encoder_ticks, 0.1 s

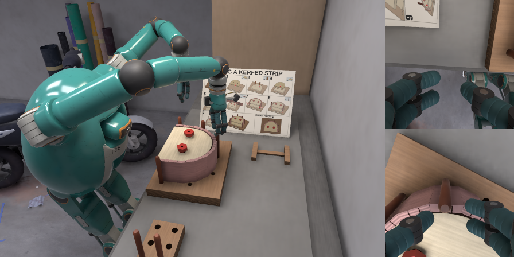R joints 136 19 -108 61 132 -79 118, 513 80 188, -2 -4 -100, 51 -86 2, 32, tips 0 -25 145, 12 24 147, -12 25 147. L joints 140 103 -109 136 111 -85 147, 322 294 200, 0 0 -100, 1 -100 0, 21, tips 0 20 146, 12 -18 147, -12 -18 147. Torso joints 442. Base. Camera 675 -774 739, -24 81 -53, 97 25 -6
3594,2268,816,2740,3545,1150,3386,32,0,-25,145,12,24,147,-12,25,147,3645,3216,811,3601,3315,1086,3726,21,0,20,146,12,-18,147,-12,-18,147,442,0,0,2048

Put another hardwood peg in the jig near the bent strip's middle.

3617,2347,792,2845,3550,1181,3389,37,0,-28,145,12,27,147,-12,27,146,3645,3216,811,3601,3315,1086,3726,21,0,20,146,12,-18,147,-12,-18,147,442,0,0,2048
